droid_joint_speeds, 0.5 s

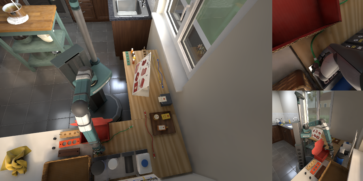R joints 40 64 94 1 -106, 467 -393 798, -4 -72 -69, 50 58 -64, 3, tips 18 34 107, 19 58 107, 7 45 62. Torso joints 736. Base. Camera 661 -209 2037, -23 38 -89, 78 62 6

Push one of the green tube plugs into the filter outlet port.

[0.00, 0.00, 0.00, -0.01, 0.00, 1.00, -0.002, -0.010, 0.006, -0.002, 0.010, 0.008, 0.000, 0.000, 0.000, 0.000, 0.000, 0.000, 0.000]
